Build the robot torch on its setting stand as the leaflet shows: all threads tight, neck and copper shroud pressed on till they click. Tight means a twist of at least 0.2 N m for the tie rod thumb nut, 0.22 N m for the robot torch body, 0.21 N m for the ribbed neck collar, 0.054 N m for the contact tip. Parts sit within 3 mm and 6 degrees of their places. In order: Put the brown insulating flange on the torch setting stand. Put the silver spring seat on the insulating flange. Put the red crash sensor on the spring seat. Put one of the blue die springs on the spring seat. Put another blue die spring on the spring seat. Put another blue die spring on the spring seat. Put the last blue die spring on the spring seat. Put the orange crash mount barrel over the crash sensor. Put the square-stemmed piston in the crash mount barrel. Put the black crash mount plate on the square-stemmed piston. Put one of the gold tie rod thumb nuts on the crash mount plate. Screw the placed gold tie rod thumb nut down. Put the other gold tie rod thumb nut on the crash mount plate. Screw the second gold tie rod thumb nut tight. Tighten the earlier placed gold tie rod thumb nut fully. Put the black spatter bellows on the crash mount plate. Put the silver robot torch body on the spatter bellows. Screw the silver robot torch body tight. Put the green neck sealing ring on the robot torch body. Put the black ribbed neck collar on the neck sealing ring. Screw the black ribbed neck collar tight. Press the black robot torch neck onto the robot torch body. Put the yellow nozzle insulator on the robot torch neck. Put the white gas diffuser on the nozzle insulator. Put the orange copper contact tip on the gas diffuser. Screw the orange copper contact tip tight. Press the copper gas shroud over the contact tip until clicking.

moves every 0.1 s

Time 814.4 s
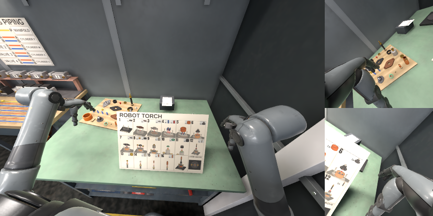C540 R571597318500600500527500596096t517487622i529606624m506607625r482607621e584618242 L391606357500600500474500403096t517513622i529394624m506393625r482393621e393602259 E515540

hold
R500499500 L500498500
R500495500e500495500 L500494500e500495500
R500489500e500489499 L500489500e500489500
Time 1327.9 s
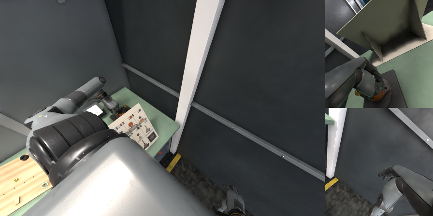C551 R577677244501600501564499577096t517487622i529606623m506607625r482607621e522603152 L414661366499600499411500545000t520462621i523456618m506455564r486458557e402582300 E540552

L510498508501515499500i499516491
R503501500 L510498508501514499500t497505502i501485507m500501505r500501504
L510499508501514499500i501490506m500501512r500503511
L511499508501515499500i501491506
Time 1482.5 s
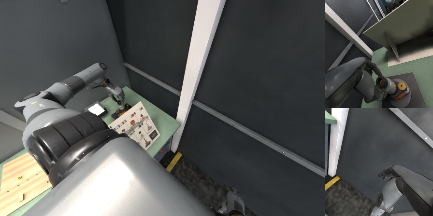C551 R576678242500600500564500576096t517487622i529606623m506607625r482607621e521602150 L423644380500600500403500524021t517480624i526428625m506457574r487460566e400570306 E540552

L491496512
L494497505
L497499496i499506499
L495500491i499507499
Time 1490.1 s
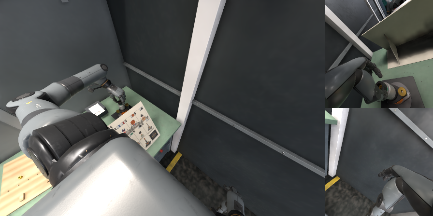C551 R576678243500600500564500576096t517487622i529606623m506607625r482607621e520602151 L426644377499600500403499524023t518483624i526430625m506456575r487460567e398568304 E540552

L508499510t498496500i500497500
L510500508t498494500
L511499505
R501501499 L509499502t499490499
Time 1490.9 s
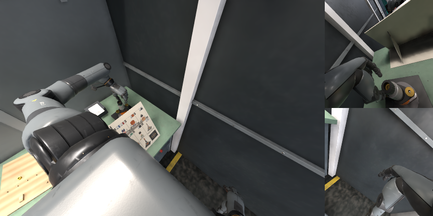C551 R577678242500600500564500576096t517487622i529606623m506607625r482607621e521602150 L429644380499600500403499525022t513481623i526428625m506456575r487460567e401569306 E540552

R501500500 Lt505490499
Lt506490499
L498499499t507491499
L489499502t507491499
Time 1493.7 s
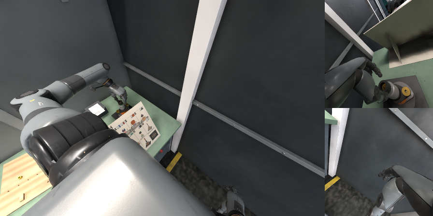C551 R577678242500600500564500576096t517487622i529606623m506607625r482607621e521602150 L428644379499600500403499524027t516486624i526428625m506456575r487460567e400568306 E540552

L484500510t498489499
L475500508t500490499
L484500500t501498500
L493500492t501502500
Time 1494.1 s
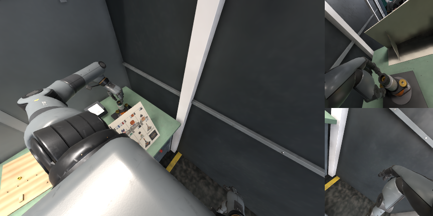C551 R576678242500600500564500576096t517487622i529606623m506607625r482607621e520602150 L421644381500600500403500524019t516476623i526424626m506456575r487460567e401569308 E540552

L494500489t501504500i500504499
L491501490i500506499
L488501493
R499500501 L497501494i499508499e496494496
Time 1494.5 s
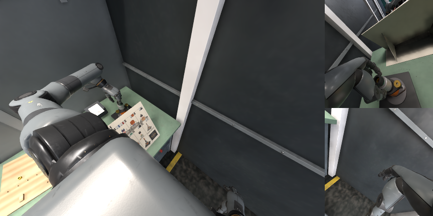C551 R576678242500600500564500576096t517487622i529606623m506607625r482607621e520602150 L418644378500600500403500524023t517479623i526424625m506456575r487460567e399568305 E540552

L518501491i499509499
L528500492
R501500499 L518499500i500501500
L507499507i500497500
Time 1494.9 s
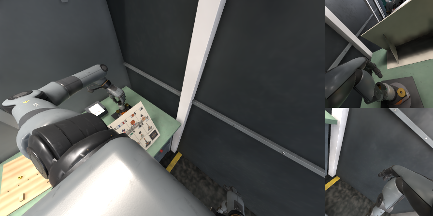C551 R576678242500600500564500576096t517487622i529606623m506607625r482607621e520602151 L426644376499600500403499524022t518482624i525432625m506456575r487460567e398567303 E540552

L505499509t499497500
L508500510t498496500i500497500
L511500508t498494500
L503500507t498492499
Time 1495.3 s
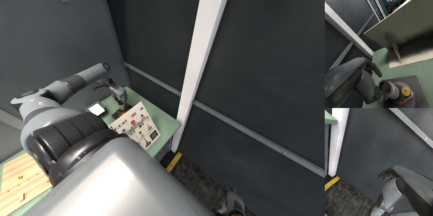C551 R577678242500600500564500576096t517487622i529606623m506607625r482607621e521602150 L429644379499600500403500524027t517486624i526428625m506456575r487460567e400568306 E540552

L484500510t498489499
R501500499 L475499508t499490499
L484500500t500498500
L492501492t501502500
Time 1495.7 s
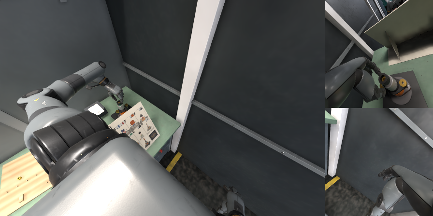C551 R576678242500600500564500576096t517487622i529606623m506607625r482607621e520602150 L421644381500600500403500524019t516476623i526424625m506456575r487460567e401569308 E540552

R499500500 L493501489t501503500e493493492
L491500490i500506500
R500500501 L489500493
L498501494i499508499
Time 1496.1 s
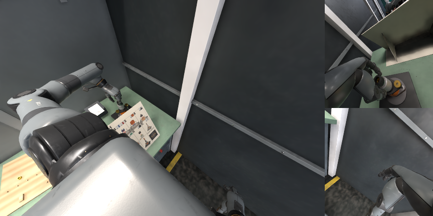C551 R576678243500600500564500576096t517487622i529606623m506607625r482607621e520602150 L418643378500600500403500524022t516479623i526424625m506456575r487460567e399567305 E540552

R499499501 L518501491i499509499
L527500492t500501500i499507499
R501500499 L517499500i500501500
L507499507i500497500
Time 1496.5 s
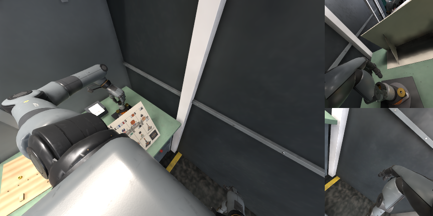C551 R577678242500600500564500576096t517487622i529606623m506607625r482607621e521602151 L426644376499600500403499524022t518483624i525432624m506456575r487460567e398567303 E540552

L505500510t500497500
R500500500 L508500510t498495500i500497500
L511500507t498494500
L503500506t498492499
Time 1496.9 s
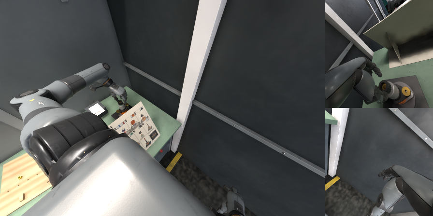C551 R577677242500600500564500576096t517487622i529606623m506607625r482607621e521602150 L428644379499600500403500524027t516486624i526428625m506456575r487460567e400568306 E540552

L484500510t499489499
L475500509t500490499e507501511
L484500500t501498500
R499500501 L492500493t501502500
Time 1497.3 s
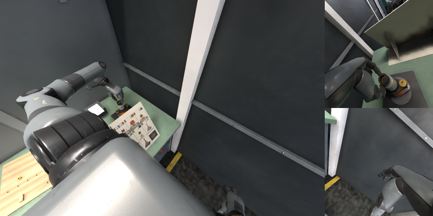C551 R576678242500600500564500576096t517487622i529606623m506607625r482607621e520602150 L421644381500600500403500524019t516476623i526424625m506456575r487460567e401568308 E540552

L493500489t501503500i500504500
L491500490i499506500
L489501493i499507500
L498501494i499509499
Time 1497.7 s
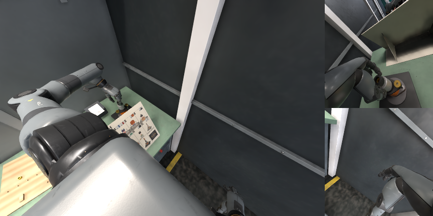C551 R576678242500600500564500576096t517487622i529606623m506607625r482607621e520602151 L418644378500600500403500524022t517479623i526424626m506456575r487460567e399567306 E540552

L518501491i499509499
L527501492i500507499
L517500499i500499500
L507499506i500497500
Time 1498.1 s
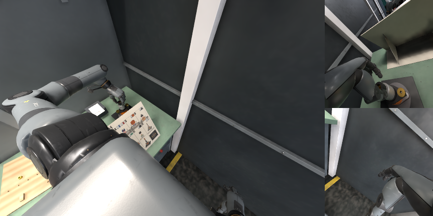C551 R576678242500600500564500576096t517487622i529606623m506607625r482607621e520602151 L426644376499600500403499524022t518482624i526431625m506456575r487460567e398567303 E540552

L505499510t499497500
R500500500 L508499510i500498500
L511500508t497494499e504499508
L503500507t497492499
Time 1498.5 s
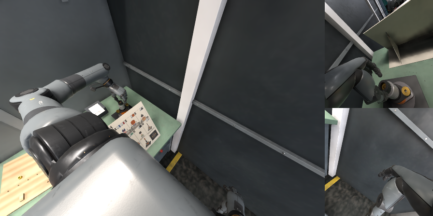C551 R577677242500600500564500576096t517487622i529606623m506607625r482607621e521602150 L428644379499600500403499524027t517486624i526428625m506456575r487460567e400567306 E540552

L484499510t498490499
L475499508t499490499
R500500500 L484500500t501498500
L493501492t501502500
